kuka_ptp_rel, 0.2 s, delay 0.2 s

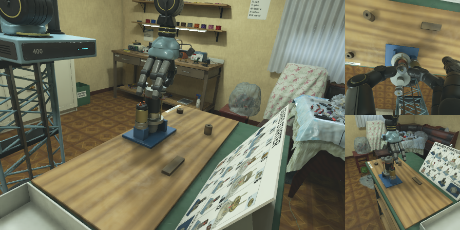R joints -14 27 -2 122 1 30 103, 591 112 222, 1 -1 -100, -2 -100 1, 24, tips 0 -26 159, 30 106 170, 0 22 161, -30 105 171. Torso joints 629. Base. Camera 913 -564 426, -35 86 -38, 91 41 10

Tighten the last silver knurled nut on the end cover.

PTP_REL {A1 4.15, A2 0.28, A3 5.02, A4 0.12, A5 -4.89, A6 -0.03, A7 -17.45}
GRIP(22.5)
SET_index({index_x 0.0, index_y 1.0, index_z -1.2})
SET_ring({ring_x 0.0, ring_y 3.8, ring_z -3.2})
